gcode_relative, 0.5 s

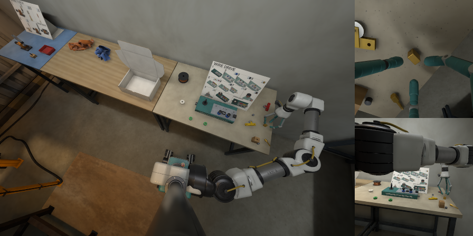R 536 -646 58, -16 -9 -98, -13 -99 11, 38, tips 0 -26 199, 22 12 199, -21 12 199. Base. Camera 105 -14 955, 35 9 -93, 21 -98 -2

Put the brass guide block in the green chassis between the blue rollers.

G91 G1 X1.1 Y-0.4 Z-9.7 A3.4 B10.0 C30.6 S36.8
M100 (thumb) 0.0 1.5 0.4
M100 (index) -1.1 -0.4 -0.3
M100 (middle) 1.4 -1.2 -0.1
